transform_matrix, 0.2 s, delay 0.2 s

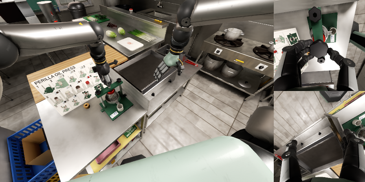R 513 -303 332, 0 0 -100, 0 100 0, 126, tips 0 -75 145, 23 74 147, 0 74 147, -23 74 147. L 619 61 263, 0 1 -100, -95 -30 0, 46, tips 0 31 145, 23 -26 145, 0 -33 146, -23 -21 145. Base. Camera 129 -20 727, 61 -15 -78, -24 -97 0
right matrix: -1.000 0.001 -0.001 0.513 0.001 1.000 0.001 -0.303 0.001 0.001 -1.000 0.332; gripper: 0.126; thumb: 0.000 -0.075 0.145; index: 0.023 0.074 0.147; middle: 0.000 0.074 0.147; ring: -0.023 0.074 0.147
left matrix: 0.303 -0.953 -0.001 0.619 -0.953 -0.303 0.007 0.061 -0.007 -0.001 -1.000 0.263; gripper: 0.046; thumb: 0.000 0.031 0.145; index: 0.023 -0.026 0.145; middle: 0.000 -0.033 0.146; ring: -0.023 -0.021 0.145
base: 0.000 0.000 0.000

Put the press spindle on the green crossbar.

right matrix: -1.000 0.001 -0.001 0.514 0.001 1.000 0.001 -0.302 0.001 0.001 -1.000 0.332
left matrix: -0.102 -0.995 -0.010 0.620 -0.995 0.102 0.003 0.063 -0.002 0.011 -1.000 0.261; gripper: 0.031; thumb: 0.000 0.007 0.136; index: 0.023 -0.015 0.143; middle: 0.000 -0.012 0.142; ring: -0.023 -0.017 0.144
